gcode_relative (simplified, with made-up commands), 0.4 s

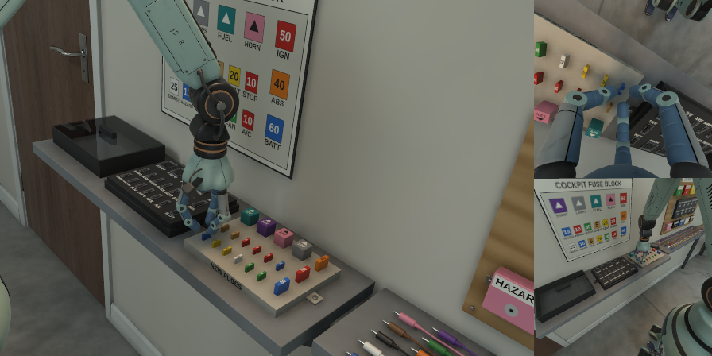R 361 -247 52, 0 0 -100, 27 96 0, 21, tips 0 -19 146, 16 9 147, -16 9 147. Base. Camera -297 -698 552, 80 40 -44, 49 -86 11

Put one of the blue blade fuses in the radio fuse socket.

G91 G1 X-0.4 Y0.1 Z-14.6 A0.0 B0.0 C0.0 S11.9
M100 (thumb) 0.0 4.8 -0.7
M100 (index) -4.6 -2.2 -0.5
M100 (middle) 5.3 -3.1 -0.1
